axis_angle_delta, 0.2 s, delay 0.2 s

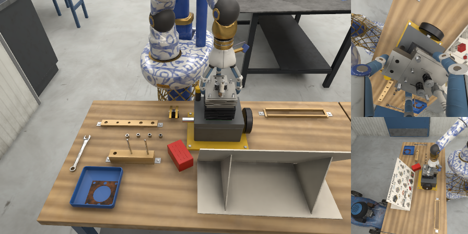R 345 295 948, 0 2 -100, 98 20 0, 108, tips 0 -57 149, 57 30 148, -57 30 148. Base. Camera 1024 341 1450, -68 -22 -70, -26 96 -4

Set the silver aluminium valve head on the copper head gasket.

position: 0.0 0.0 0.1; rotation: 0.22 -0.97 0.06 0.3; gripper: 14.2; thumb: 0.0 -2.3 -0.2; index: 1.3 1.0 -0.1; middle: -1.3 1.0 -0.1
base: 0.0 0.0 0.0
